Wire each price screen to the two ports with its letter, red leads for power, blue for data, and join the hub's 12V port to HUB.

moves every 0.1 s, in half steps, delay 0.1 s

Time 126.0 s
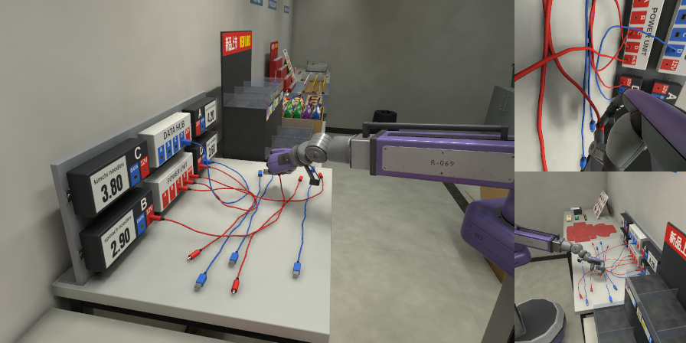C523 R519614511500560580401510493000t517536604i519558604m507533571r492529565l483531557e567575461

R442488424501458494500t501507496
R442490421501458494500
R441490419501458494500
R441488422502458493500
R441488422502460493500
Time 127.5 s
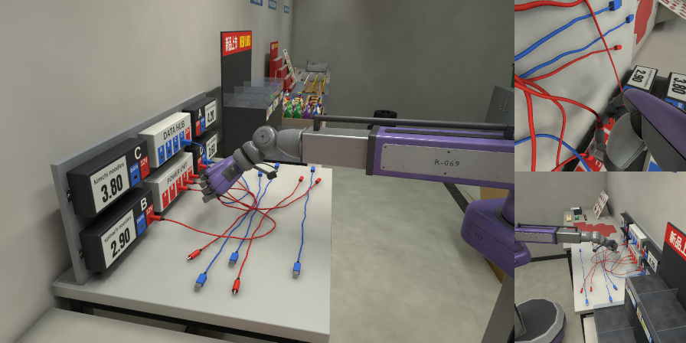C523 R464612469435558549460528413000t517536604i519558604m507533570r492529565l483531557e528571459

R424520517504468499500
R449512510503478500500
R478504505500490500500
Rt501506497i501494497r500500498l501500500
Rt501504498i501496498m500500501l501500501
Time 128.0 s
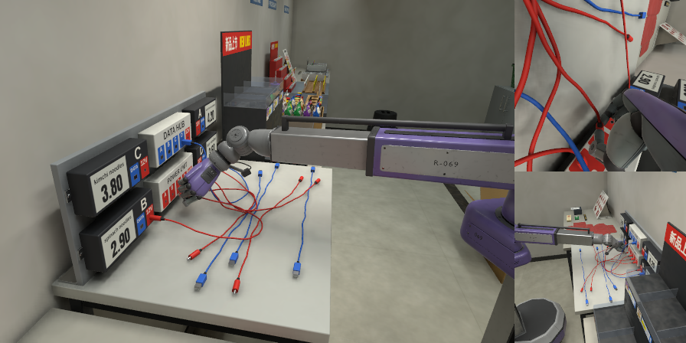C523 R452615471428558539475531408000t518536604i519558604m507533570r492529564l483531557e516573466

R502498499t501503498m500500503r499500500l501500503
R500498500t500504497m500500504r499500502l500500504
R491498502500498500500t500507496i501493496m500500502r499500500l500500503
R484500505502498499500m500500499r500500498l501500501
R482500504l501500499
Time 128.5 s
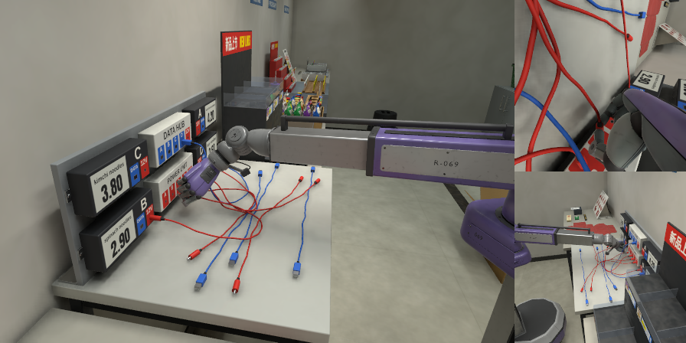C523 R451616471428558538476531408000t517536604i519558604m507533573r492529566l483531559e514573467

R488498502m500500498r500500497
R493496501
R496498501
R496498501
R496500501t501508496i502492496m500500499r500500498
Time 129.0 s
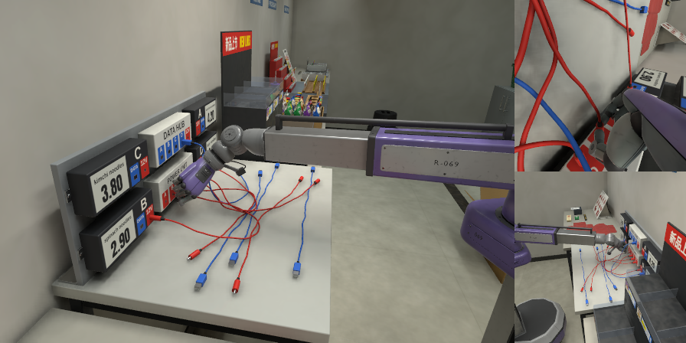C523 R448616472428558539476531408000t518536604i519558604m507533571r492529565l483531557e511573467

Rt501509495i502491495
Rt501511494i502490494
Rt501512493i502489493l501500500
Rt501514492i502488492
Rt501515491i503487492
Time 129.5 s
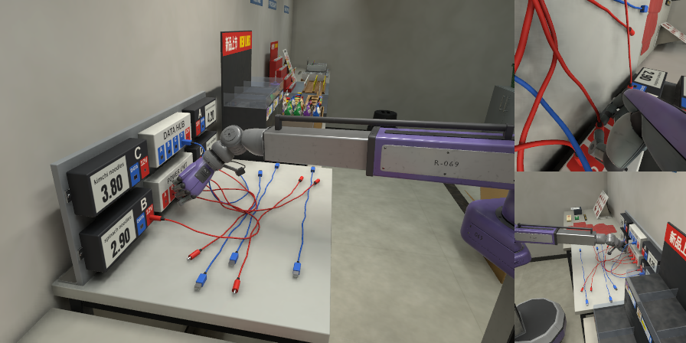C523 R448616472428558539476531408000t518536604i519557603m507533570r492529564l483531557e511573467

R497498500t502522485i504481486m500500501l500500501
R496500501t504527479i506478481
R493500501t504527478i506478481
R490500500t504528477m500500499
R488500502l501500500
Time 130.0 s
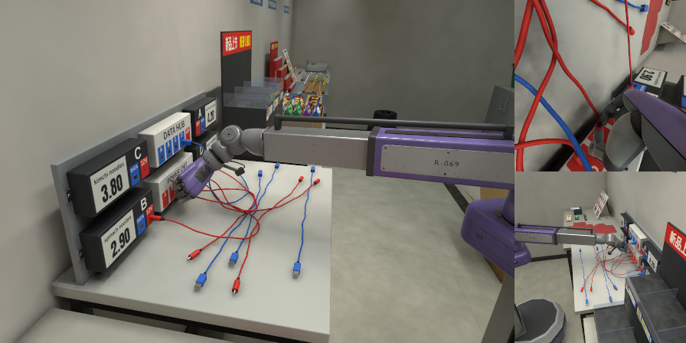C523 R448616472428558539476531408000t519536605i519556603m507533571r492529564l483531557e511573468

R487502503
hold
hold
hold
hold
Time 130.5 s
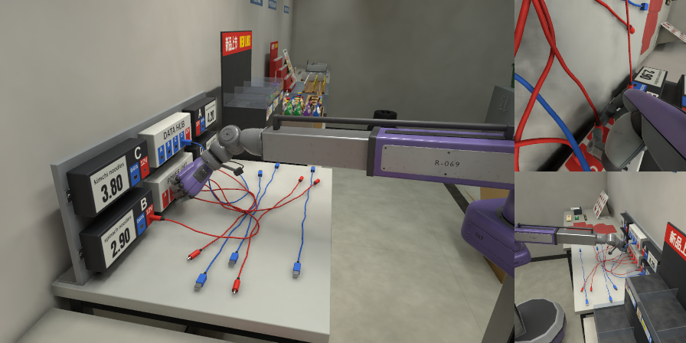C523 R447616472428558539476531408000t521536605i519556602m507533570r492529564l483531556e510573468

hold
Rt500528475
hold
R498500501
R503498500t500521484i504484488
R504498499t500507496i501495497r500500499
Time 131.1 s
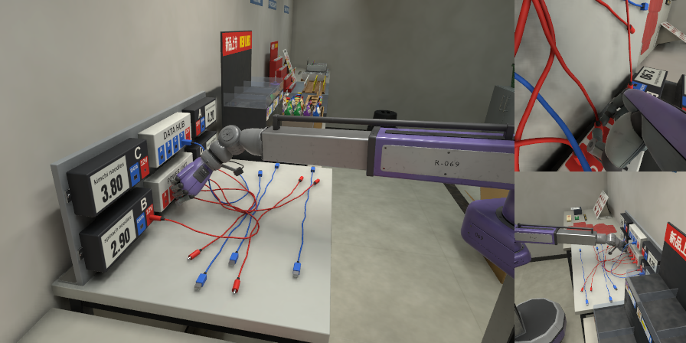C523 R447616472428558539476531408000t520536605i519556603m507533570r492529564l483531556e510573468

R504498499t501499500i500500499r500500501
R504498499i500501500r499500500
R504498499t500499500r499500500
R506498498t500499499i500501500r500500499
Rt500496500i500502500
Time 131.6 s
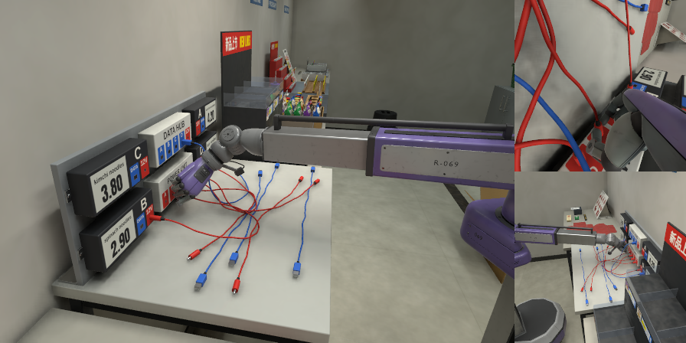C523 R448616472428558539476531408000t521535606i519559603m507533570r492529565l483531557e511573467

R504498499t500495499i500503500
hold
R503498500t498500499i499502501m500501508r500500504l500500506
Rt497502499m499501511r499501509l500500505
Rm499502512l499501509
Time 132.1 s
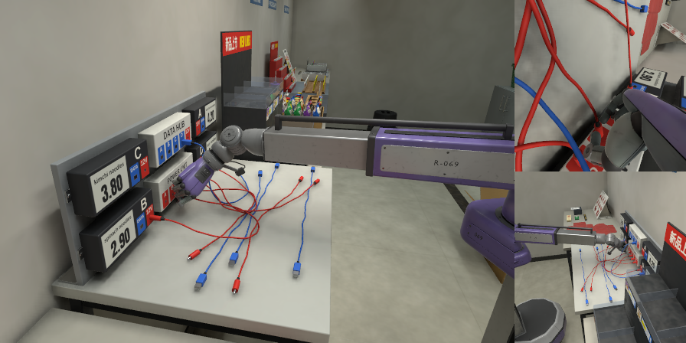C523 R448616471428558539476531408002t520530605i519562604m507533573r493529567l483531559e511573467

Ri500501501m499502508l500500505
Rm500503506r500502505l499502507
R501504502m500501503r500501503l500501506
R500506503t499502500i500498500m500502503r500501504
R501506502t499505500i500495499m500501502
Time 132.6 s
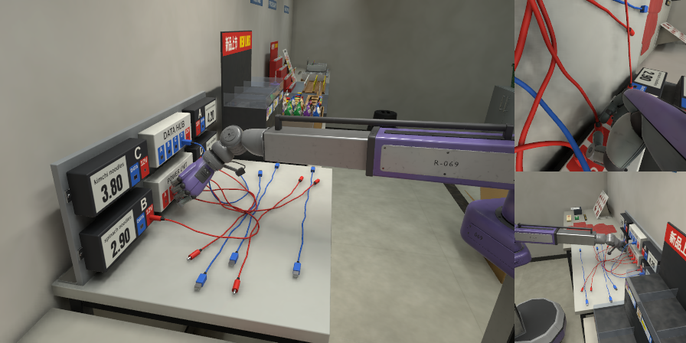C523 R448616472428558539476531408002t518532604i518563605m506535585r492531576l482532569e511574468

hold
Ri501495499
Rt501500499i501498499r500500499
Rt501504496i501495496m500499497r500499497l501500498
R500498500t501508494i501492494m500498496r500499496l501499496
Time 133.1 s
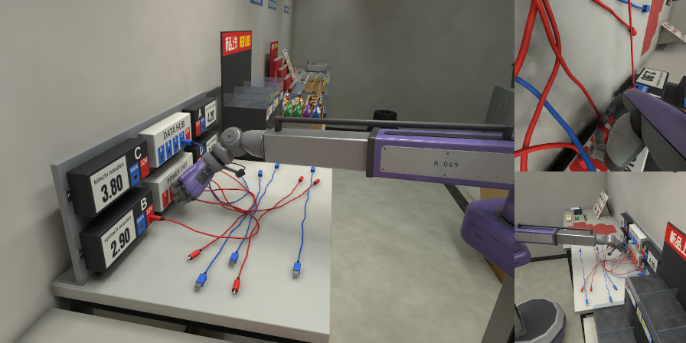C523 R448617472428558539476531408000t517534605i519559605m506536586r492531578l482532570e511574467

Rt501509495i501492495m500498496r500499496l502499496
Rt501510495i502491495m500498496r500499496l502499496
Rm500498496r500499496l502500496
Rm500499496r500499496l501499496
Rt501509495m500499496r500499496l501499496
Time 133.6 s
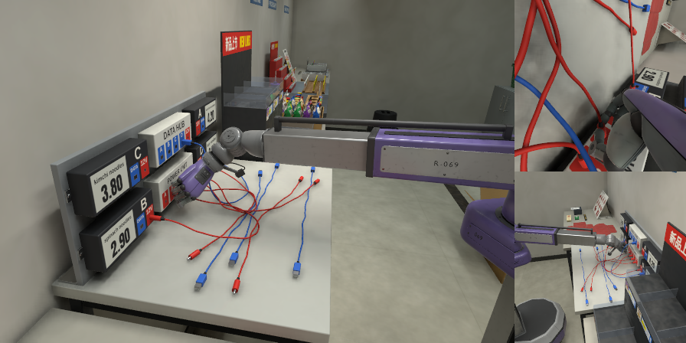C523 R448617472428558539476531408000t518536604i519559604m506533580r492529573l484531563e511574468

Rm500499496r500499496l500499497
Rm500499496r500499496
R502496499t502516490i503484489m500499496r500500496l500501499
R499494498t503524482i505477481
R496496501t503526480i505477480m500500497r500500497l500501499
R491498502t503527479i506477480m500500497r500500497l500501499
